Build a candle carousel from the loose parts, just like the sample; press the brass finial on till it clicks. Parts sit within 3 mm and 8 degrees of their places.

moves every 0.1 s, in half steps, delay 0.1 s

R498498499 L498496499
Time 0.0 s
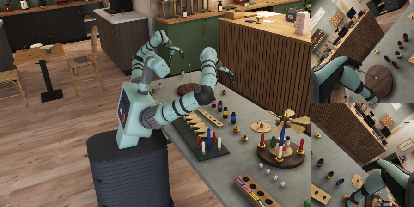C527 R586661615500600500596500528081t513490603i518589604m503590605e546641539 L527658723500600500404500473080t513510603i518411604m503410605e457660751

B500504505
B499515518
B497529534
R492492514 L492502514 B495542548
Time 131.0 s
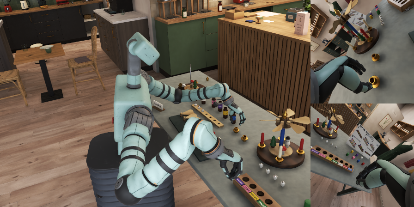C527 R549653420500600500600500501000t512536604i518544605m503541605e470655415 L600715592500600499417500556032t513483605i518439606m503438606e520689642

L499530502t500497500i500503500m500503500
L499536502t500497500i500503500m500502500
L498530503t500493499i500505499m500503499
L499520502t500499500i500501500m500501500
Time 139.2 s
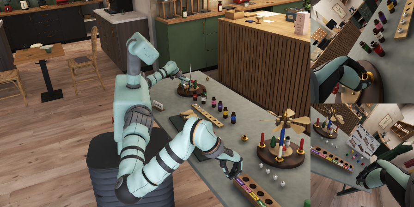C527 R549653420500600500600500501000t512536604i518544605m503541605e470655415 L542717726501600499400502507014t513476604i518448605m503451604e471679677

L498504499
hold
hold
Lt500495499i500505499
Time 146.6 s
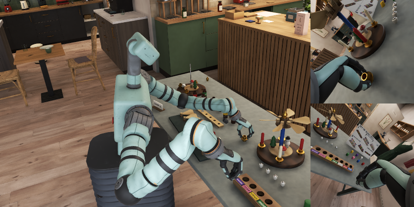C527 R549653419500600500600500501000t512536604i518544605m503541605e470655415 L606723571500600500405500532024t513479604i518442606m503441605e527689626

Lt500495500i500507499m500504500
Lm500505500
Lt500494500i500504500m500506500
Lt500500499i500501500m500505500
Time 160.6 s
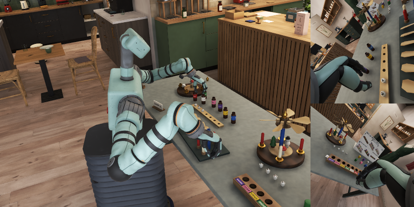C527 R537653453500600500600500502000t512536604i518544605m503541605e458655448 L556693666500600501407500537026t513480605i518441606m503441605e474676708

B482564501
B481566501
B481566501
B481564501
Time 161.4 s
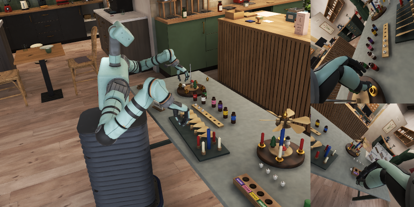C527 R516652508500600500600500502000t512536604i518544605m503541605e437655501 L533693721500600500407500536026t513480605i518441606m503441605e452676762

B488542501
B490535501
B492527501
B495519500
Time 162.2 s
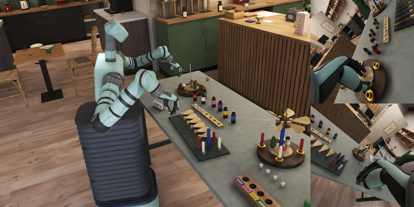C527 R509653526500600500600500503000t512536604i518544605m503541605e431655520 L526693739500600500407500536026t513480605i518441606m503441605e445676780

hold
hold
hold
Li500499500
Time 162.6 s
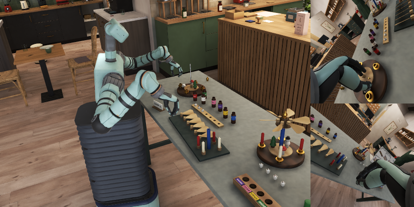C527 R509653526500600500600500503000t512536604i518544605m503541605e430655520 L526693739500600500407500536026t513480605i518441606m503441605e445676780

Lt500506501i499492501m501507496
Lt500516501i497481501m501516483
Lt500525500i496474499m502521468
Lt500525498i495478497m501515467
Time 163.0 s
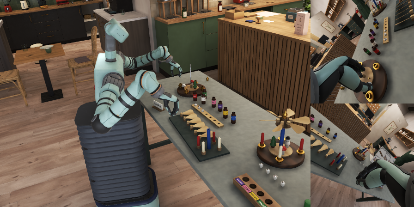C527 R509653526500600500600500503000t512536604i518544605m503541605e430655520 L526693739500600501407500536040t512494606i516424607m504457589e445676780

Li497487497m501506474
Lm500502489
Lm500501495
Lm500500497
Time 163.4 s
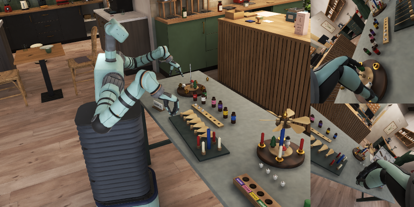C527 R509653526500600500600500503000t512536604i518544605m503541605e430655520 L526693739500600500407500536059t512510603i513411604m505464565e445676780

L501500503497500501500
L504504505490500505500
L509508508483500508500t500491501i500505501
L515512510478500512500t500485501i500510501
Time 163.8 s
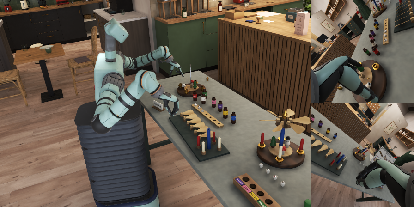C527 R509653526500600500600500503000t512536604i518544605m503541605e430655520 L527694740497600493407499536058t513509604i513412604m505463562e445677779

L519516512474500515500t500485501i500511501
L519516512473500516500t500488500i500512500
L519516512473500516500t500488500i500513500
L518516513472500515500t500486500i500513500
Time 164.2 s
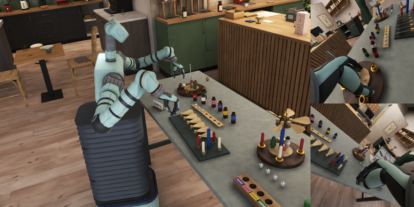C527 R510653526500600500600500503000t512536604i518544605m503541605e430655520 L531698741485595473407495537034t513492605i513427605m505463562e449679777

L518518513472500515500i500513500
L519518512474500515500t500498500i500502500
L517518511474500515500t500495499i500506499m500500498
L515520510473500516500t500499500i500503500m501500500
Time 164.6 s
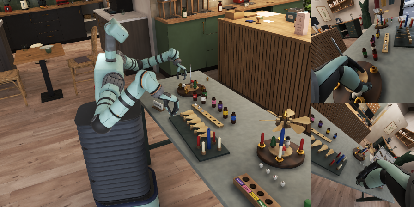C527 R509653526500600500600500503000t512536604i518544605m503541605e430655520 L536703744472583451408492538019t513482604i513438605m505463561e455680774

L512520507474500515500t500499500i500503500
L507516504481500512500t501494499i501507499m500500499
L502510504489500507500t500501500i500499500m500500501
Lt500495499i500504499m499500500
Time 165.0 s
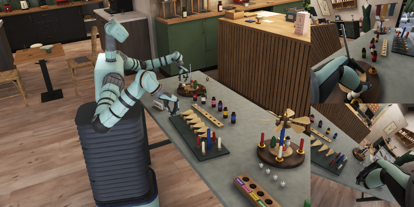C527 R510653526500600500600500503000t512536604i518544605m503541605e430655520 L537706744466574441409490540013t513479604i513443605m505463561e460681771

Lt499502501i499498501m500500501
Lt500497500i500503500
Lt501492499i501507499m500500498
Lt500501500i500499500m500500501
Lm500500501
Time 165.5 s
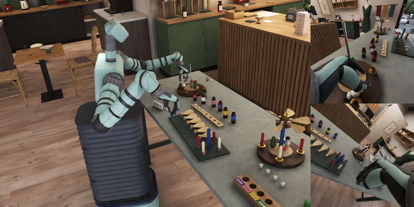C527 R509653526500600500600500503000t512536604i518544605m503541605e430655520 L537706744466574441409490540008t513475604i514446604m505464561e460681771

hold
hold
L499512506
L500528512
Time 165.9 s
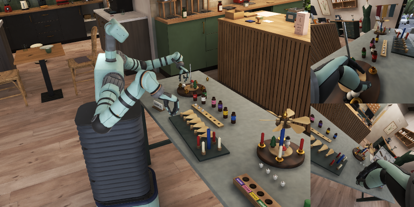C527 R509653526500600500600500503000t512536604i518544605m503541605e430655520 L537707744466574441409490540015t512480604i513441605m505464563e460681770

L501538513
L503540514
L501532513500500500500
L500522507
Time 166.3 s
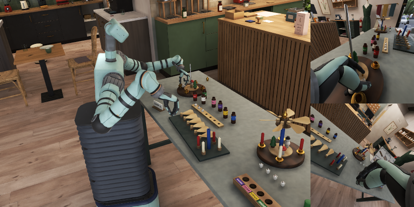C527 R510653526500600500600500503000t512536604i518544605m503541605e430655520 L538716748466573441409490540015t512480604i513441605m505464563e461683768

L500514504
L500506504
L499502502
hold
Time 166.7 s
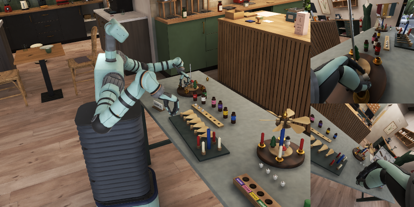C527 R509653526500600500600500503000t512536604i518544605m503541605e430655520 L539719748466573441409490540015t512480604i513441605m505464563e462684767

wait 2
Lt500495500i500504500
hold
Lt500495500i500504500
Lt500496500i500504500
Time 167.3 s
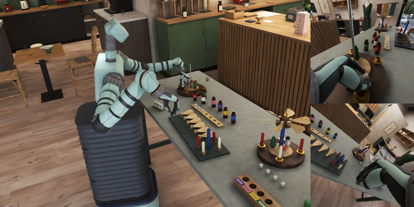C527 R509653526500600500600500503000t512536604i518544605m503541605e430655520 L539719748466573441409490540009t513476604i513444605m505464563e462684767

Lt500496500i500504500
Lt500496500i500504500
Lt500500499i500501500
Lt501494498i501506498m500500499
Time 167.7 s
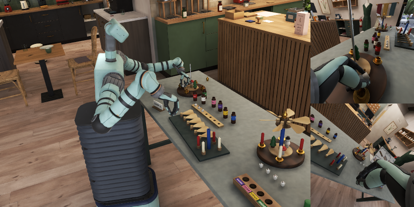C527 R509653526500600500600500503000t512536604i518544605m503541605e430655520 L539719748466573441409490540006t513474605i513446606m505464563e462684767

Lt501488496i502512496m500500497
Lt501484495i502515495
Li502514495m500500497
Lm500500497
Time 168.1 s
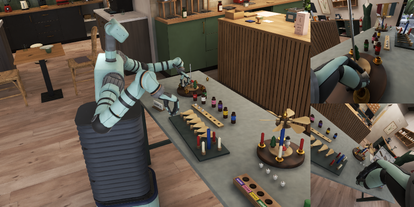C527 R509653526500600500600500503000t512536604i518544605m503541605e430655520 L539719748466573441409490540001t513471604i513450604m505463560e462684767

Li502512495
Lm500500497
Lt501488496i502511496m500500498
Lt501494498i501505498m500500499
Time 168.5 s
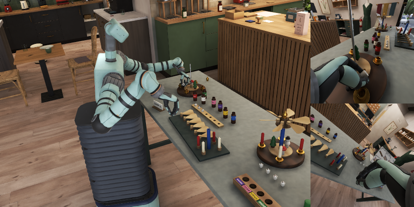C527 R509653526500600500600500503000t512536604i518544605m503541605e430655520 L539719748466574441409490540000t513469603i514453603m506463556e462684767

Lt500501500i500499501m500500502
Li500497501m500500502
Lt500502500i500497500
Lt500502500i500497500
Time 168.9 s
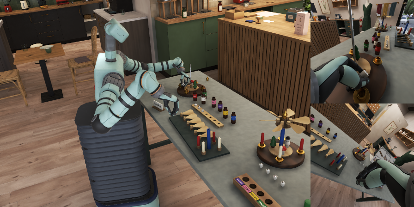C527 R509653526500600500600500503000t512536604i518544605m503541605e430655520 L539719748466574441409490540001t513471603i514451604m506463556e462684767

Lt500503500i500497500
Lt499508501i499493501m500501503
Li499493501
Lt500507501i499494501m500501503
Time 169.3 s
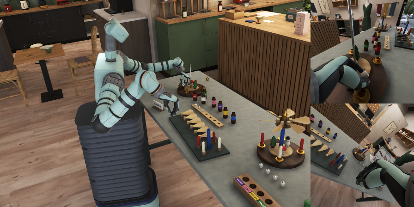C527 R509653526500600500600500503000t512536604i518544605m503541605e430655520 L539719748466573441409490540008t513475604i513446605m506464558e462684767

Lt500504500m500501503
Li500498500m500499503
hold
Li500499500m500499501
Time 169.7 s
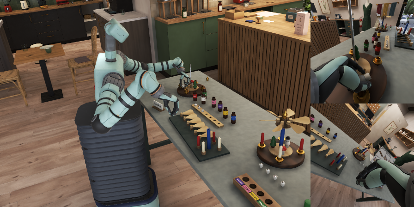C527 R509653526500600500600500503000t512536604i518544605m503541605e430655520 L539719748466573441409490540015t513480604i513441605m506464561e462684767

hold
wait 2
L496494500501498498500m500500501
L495492497504496498500
L495494497
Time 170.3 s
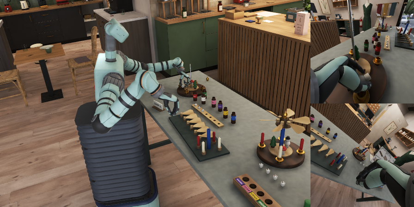C527 R509653526500600500600500503000t512536604i518544605m503541605e430655520 L538718748468575442408490538016t513481604i513440605m506463562e461684768

L496496500
hold
Lt500498500i500502500
Lt500496500i500505500
hold
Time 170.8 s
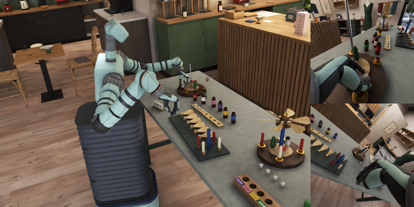C527 R510653526500600500600500503000t512536604i518544605m503541605e430655520 L538718748468575442408490538014t513479604i513442605m506463563e460684768

Lt500496500i500505500
Lt500497500i500505500
Lt500497500i500505500
Lt500497500i500505500
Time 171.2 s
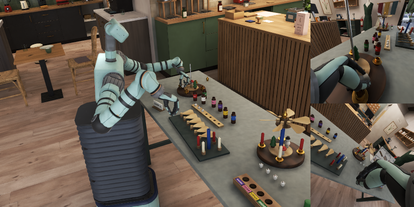C527 R509653526500600500600500503000t512536604i518544605m503541605e430655520 L538718748468575442408490538007t513476604i513447605m506463563e460684768

Lt500499500i500502500
Lt500497499i501504498m500500499
Lm500500497
Lt500496499i501504499
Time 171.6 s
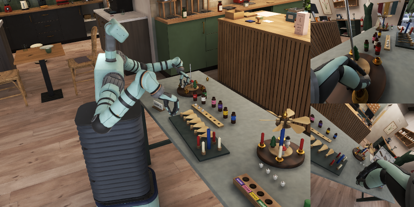C527 R509653526500600500600500503000t512536604i518544605m503541605e430655520 L538718748468575442408490538005t513474604i513450605m506463562e460684768

Lm500500497
Li500503500m500500497
hold
hold
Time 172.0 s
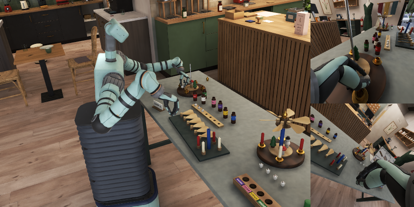C527 R509653526500600500600500503000t512536604i518544605m503541605e430655520 L538718748468575442408490538004t513474604i513451605m506463558e460684768

hold
hold
Lt500499500i500501500
Lt500501500i500499500
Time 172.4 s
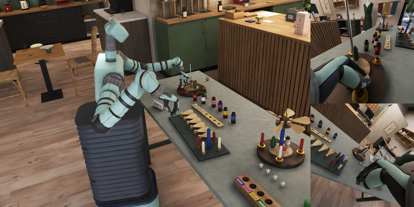C527 R509653526500600500600500503000t512536604i518544605m503541605e430655520 L538718748468575442408490538004t513474604i513451605m506463558e460684768

Lt500502500i500498500
Lt500502500i500498500
Lt500503500i500497500
Lt500504500i499496500
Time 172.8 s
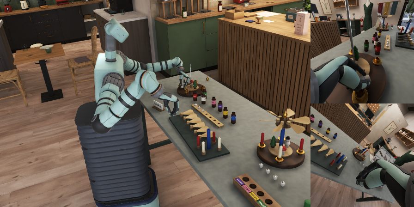C527 R509653526500600500600500503000t512536604i518544605m503541605e430655520 L538718748468575442408490538007t513476604i513449605m506463558e460684768

Lt500503500i499495500m500500502
Lt500501500
Li500497500
Lm499500502
hold
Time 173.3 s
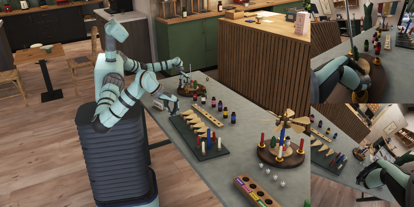C527 R509653526500600500600500503000t512536604i518544605m503541605e430655520 L538718748468575442408490538012t513478604i513443605m505463560e460684768

Lm500500502
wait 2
L498498499501508498500m500500501
L497500498503514495500
L497502498505516496500
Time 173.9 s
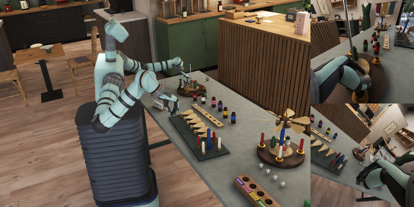C527 R509653526500600500600500503000t512536604i518544605m503541605e430655520 L538718747466576444410491543012t513478604i513443605m506463562e461684767

L497502498505514496500
L496500500502510497500
hold
L497496501500500500500
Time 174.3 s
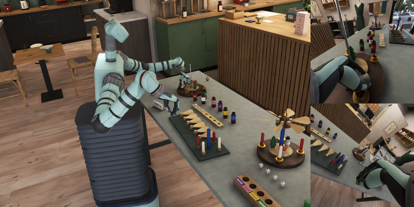C527 R509653526500600500600500503000t512536604i518544605m503541605e430655520 L537719747464578449413492549012t513478604i513443605m506463562e463684767

Lt500501501
Lt500496500i500505500
hold
Lt500495500i500505500
Lt500496500i501506500
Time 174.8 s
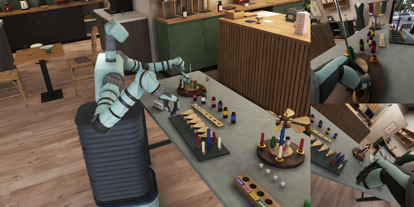C527 R509653526500600500600500503000t512536604i518544605m503541605e430655520 L537719747464578449413492549007t513475604i513447606m506463562e463684767

Lt500500499i500502500
Lt500496498i501506498m500500499
Lm500500497
Lt500494499i501507498
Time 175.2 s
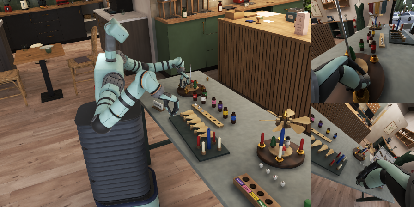C527 R509653526500600500600500503000t512536604i518544605m503541605e430655520 L537719747464578449413492549006t513475604i513448605m506463561e463684767

Lm500500497
L497498501m500500497
hold
L498488499t501492498i501508497m500500497
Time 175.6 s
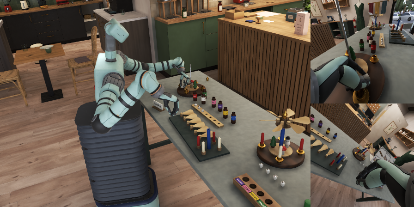C527 R509653526500600500600500503000t512536604i518544605m503541605e430655520 L537719747464578449413492549005t513474604i513448606m506463558e463684767

L497472498
L495460497m500500497
L495456497i501504499
L493462493505504496500m500500498
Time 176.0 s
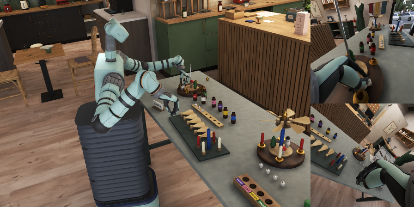C527 R509653526500600500600500503000t512536604i518544605m503541605e430655520 L537713747464578449413492549000t514467603i514456603m506463555e462681769

L489476491509506494500t499502502i499497503m499500508
Lt499501502i499498502
Lt499500502i499500502
Lt499497501i500504500
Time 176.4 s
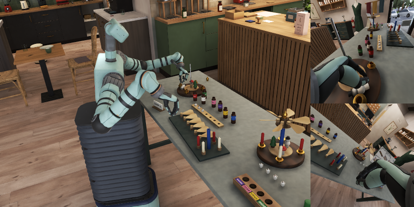C527 R509653526500600500600500503000t512536604i518544605m503541605e430655520 L536709745465581453414492551000t513468604i514454606m505463562e461681770

Lt500495500
Lt500496499i501504499
Lt501492497i502508497m501500498
Lt500495498i501506498m501500497
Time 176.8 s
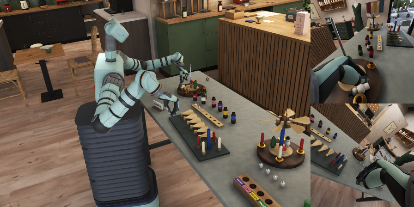C527 R509653526500600500600500503000t512536604i518544605m503541605e430655520 L536709745465581453414492551000t513466605i514457606m505463562e461681770

hold
Lm500500497
hold
L493494500501494498500m500500498
L487488501505486496500
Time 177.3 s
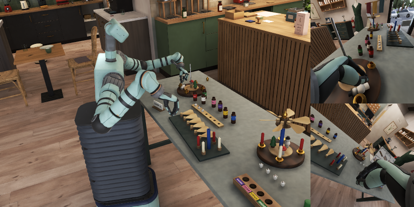C527 R509653526500600500600500503000t512536604i518544605m503541605e430655520 L536709745465581453414492550000t512466604i514457605m505463558e459681771

L482482503507478493500t500501500i500499500
L476480504508472491500t500518502i499482503m500500502
L472476506510468492500t500535501i498464501m500500504
L472476506511466493500t500537499i499462499m500500505
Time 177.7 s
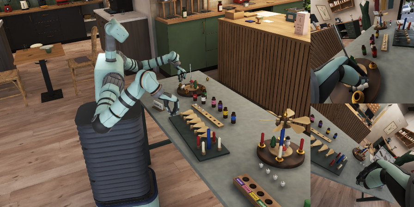C527 R509653526500600500600500503000t512536604i518544605m503541605e430655520 L532706746478585453406494533004t512473606i513448607m506463558e447682776

L473476505511466493500
L475478506511466493500
L476478508512466496500i500495498e455492515
L475476510512466496500
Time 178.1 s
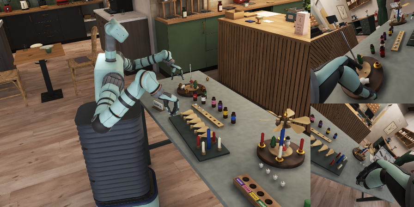C527 R509653526500600500600500503000t512536604i518544605m503541605e431655520 L527702747495591458400497507051t512504604i513419606m506463563e435679781

L476478511512466496500t501500500
L480478513514466497500
L489482517513466499500
L498492518512468500500
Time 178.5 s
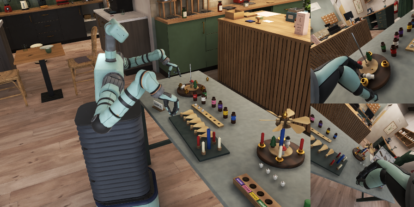C527 R509653526500600500600500503000t512536604i518544605m503541605e431655520 L523697750507594467402501480051t513505604i513420606m506463563e429675783

L509500515513470501500
L518508509513468501500e530506493
L521512504513466501500e541514488
L522514499515466502500e547514485
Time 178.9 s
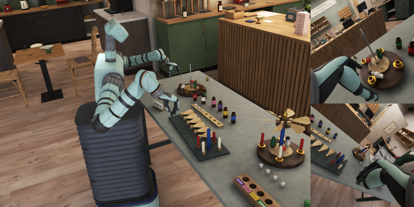C527 R509653526500600500600500503000t512536604i518544605m503541605e431655520 L527699754513597481411503454051t513505604i513420606m506463563e435675783

L521516497514466504500
L520516494514464504500
L521516492514464504500
L522514490513466506500
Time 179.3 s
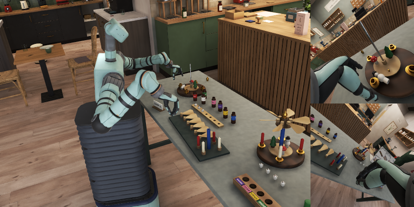C527 R509653526500600500600500503000t512536604i518544605m503541605e430655520 L532703753513599494425506435051t513505604i513420606m506463563e447679778

L522516490512466507500
L521516492512466507500
L517512492510470506500
L514508492508476505500
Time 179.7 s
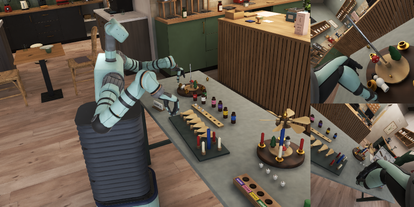C527 R510653526500600500600500503000t512536604i518544605m503541605e430655520 L537707751508600505443509418051t513505604i513420606m506463563e460684768

L508506495507486504500
L501502498503494502500
hold
hold
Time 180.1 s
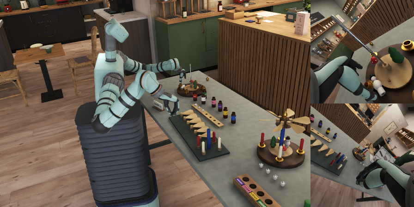C527 R510653526500600500600500503000t512536604i518544605m503541605e430655520 L539708750504599509451510413051t513505604i513420606m506463563e463686765

hold
hold
hold
L497510501498500499500
L496522502
